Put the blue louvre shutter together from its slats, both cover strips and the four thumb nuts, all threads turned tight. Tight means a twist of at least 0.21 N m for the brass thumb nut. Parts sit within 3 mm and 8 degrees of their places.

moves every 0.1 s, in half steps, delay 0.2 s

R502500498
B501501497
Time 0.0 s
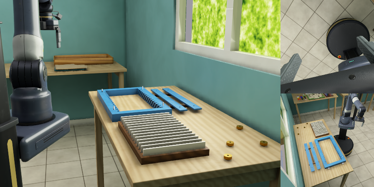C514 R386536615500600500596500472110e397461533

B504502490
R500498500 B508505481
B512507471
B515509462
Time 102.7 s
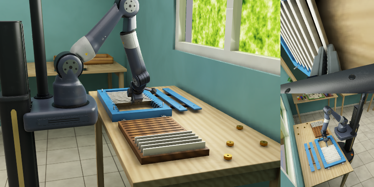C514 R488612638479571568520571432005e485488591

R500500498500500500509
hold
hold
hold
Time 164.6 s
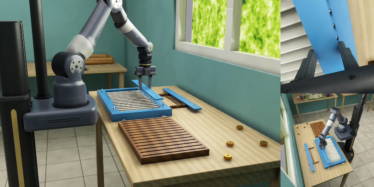C514 R506599656500600500596500528043e463481610

R395502468
R393504468
R397506470
R408510471500500500500
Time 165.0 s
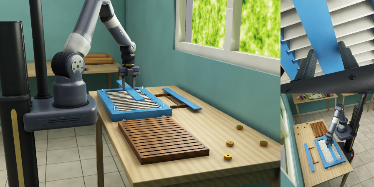C514 R483598650500600500596500528043e451473606

R418512474
R436514481
R455514485
R479510492
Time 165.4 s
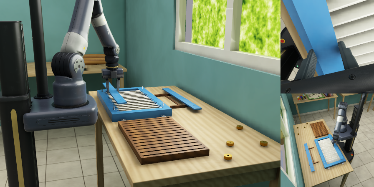C514 R462600643501600500596500528043e441469604

R494502496
hold
hold
hold
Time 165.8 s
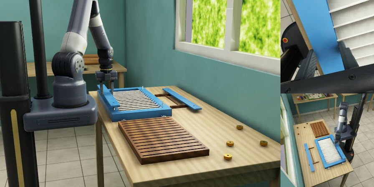C514 R453603641500600500596500528043e439469605

hold
R502500500
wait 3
R502504496
R502510496
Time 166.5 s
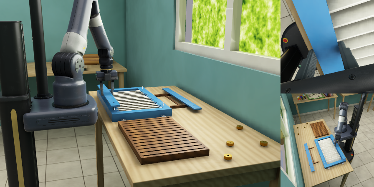C514 R454603641500600500596500528043e439469605

R502514496500500502500
R500516496
R500520498
R500522498
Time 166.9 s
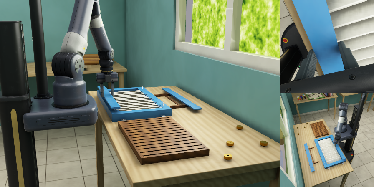C514 R454605641499600500596501528043e440470607

R500520498
R500514498
hold
R500506498
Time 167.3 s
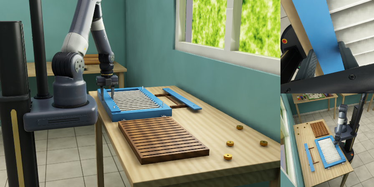C514 R454610641499600500596501528043e442473611

hold
hold
R500508498500500500511
hold
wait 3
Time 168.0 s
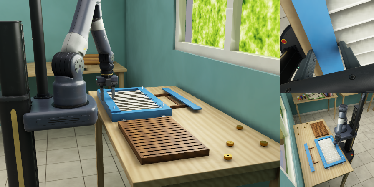C514 R455610641500600500596500528051e442473611

hold
R494502496
R494490496e500486506
R496468498e500466504
R500452498e500454498
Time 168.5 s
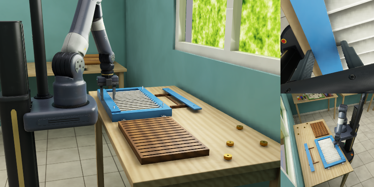C514 R454610641500600499596501528054e442473611

R500450498e498452494
R500456498e500458498
R500470498e505466508
hold
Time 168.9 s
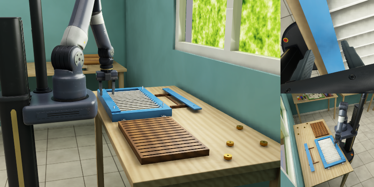C514 R454601641500600500596500528054e442465610

hold
hold
R500496498
hold
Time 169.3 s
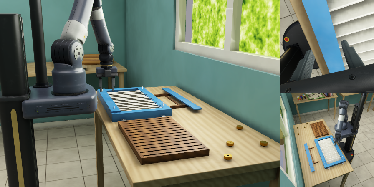C514 R454598641499600500596501528054e442461612

R500494498
R502478498
R506462504500500500504
R526462524
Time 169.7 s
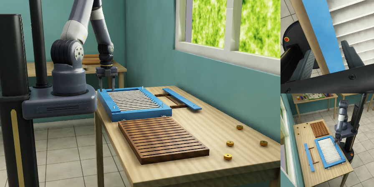C514 R454597641499600500596501528054e442460611

R548472548
R563486563
R569494569
R572500571
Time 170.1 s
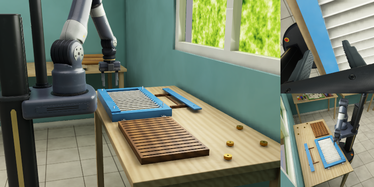C514 R459590647499600500596501528058e442458608

R572504571
R572508573502500500500
R572508571
R572510571
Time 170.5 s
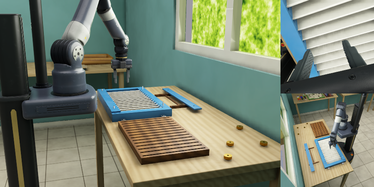C514 R474590662499600499596501528058e450466615

R569512569
R565514567
R561514562
R550512550
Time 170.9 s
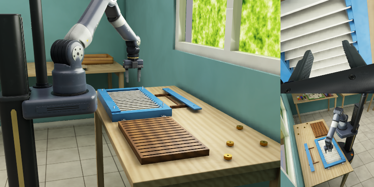C514 R490593678499600500596501528058e459477624

R537512537
R520506521
hold
hold
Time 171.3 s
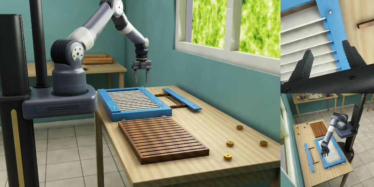C514 R500595689499600500596501528058e465489631

hold
hold
hold
hold
hold
